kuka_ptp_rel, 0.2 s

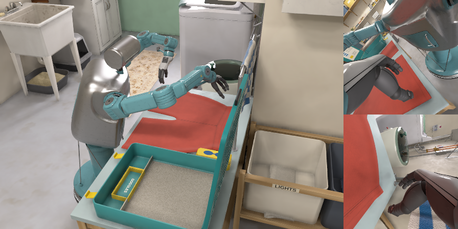R joints 141 30 -109 80 94 -44 -22, 751 -132 928, 53 -24 -82, 42 91 0, 65, tips 15 7 124, 21 86 126, 4 87 125. L joints 132 53 -89 114 138 -77 -53, 440 144 895, -1 -1 -100, 42 91 -2, 65, tips 15 -7 124, 21 -86 126, 4 -87 125. Torso joints 69. Base. Camera 320 -1666 1893, 7 82 -57, 99 -11 -4

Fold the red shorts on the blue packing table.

R: PTP_REL {A1 -2.30, A2 -0.91, A3 1.01, A4 -2.87, A5 2.23, A6 -0.37, A7 -2.34}
R: GRIP(52.9)
R: SET_thumb({thumb_x -0.1, thumb_y 5.3, thumb_z 0.0})
R: SET_index({index_x 0.0, index_y -0.9, index_z 0.0})
R: SET_middle({middle_x 0.0, middle_y 2.6, middle_z 0.1})
L: PTP_REL {A1 -1.53, A2 0.74, A3 -0.27, A4 0.05, A5 -0.80, A6 0.43, A7 -1.37}
L: GRIP(53.2)
L: SET_thumb({thumb_x 0.0, thumb_y -5.3, thumb_z 0.0})
L: SET_index({index_x 0.0, index_y 0.9, index_z 0.0})
L: SET_middle({middle_x 0.0, middle_y -2.6, middle_z 0.0})
